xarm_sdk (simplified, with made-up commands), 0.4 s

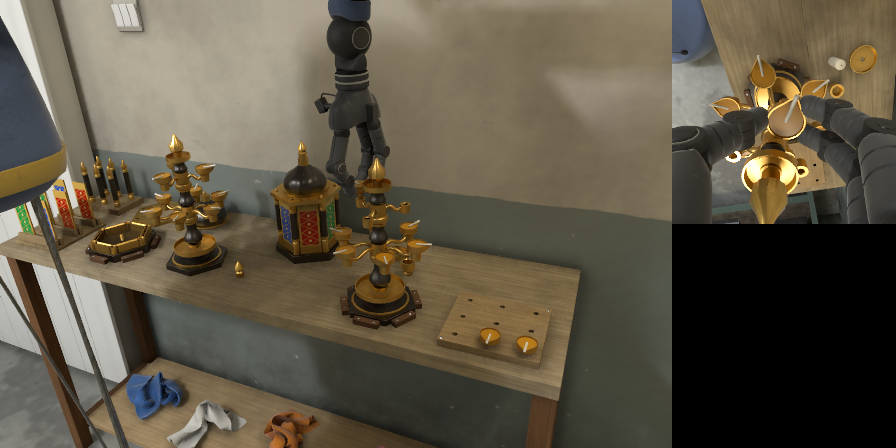R 672 -162 254, 0 -2 -100, 100 1 0, 25, tips 0 -25 176, 15 22 177, -15 23 178. Camera -69 -799 643, 65 62 -44, 67 -74 -6
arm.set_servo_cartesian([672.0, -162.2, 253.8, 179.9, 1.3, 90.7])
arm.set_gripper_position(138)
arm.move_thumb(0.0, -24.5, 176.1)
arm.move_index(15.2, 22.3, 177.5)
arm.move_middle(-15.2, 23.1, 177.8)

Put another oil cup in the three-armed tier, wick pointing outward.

arm.set_servo_cartesian([673.2, -162.4, 244.3, 179.9, 1.4, 90.7])
arm.set_gripper_position(53)
arm.move_thumb(0.0, -12.2, 171.9)
arm.move_index(15.2, 12.7, 174.4)
arm.move_middle(-15.2, 13.0, 174.7)
